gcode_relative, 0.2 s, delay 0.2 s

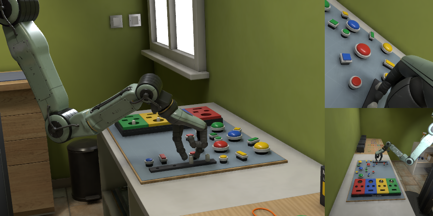R 624 -92 51, 2 1 -100, 95 32 2, 10, tips 20 34 149, 21 75 151, 8 52 90, -14 48 79. Base. Camera 678 -1611 572, -9 97 -24, 100 8 -5

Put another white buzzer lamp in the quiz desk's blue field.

G91 G1 X0.0 Y0.0 Z0.0 A0.0 B0.0 C0.0 S0.0
M100 (thumb) -0.4 3.5 0.0
M100 (index) 0.2 -4.0 0.1
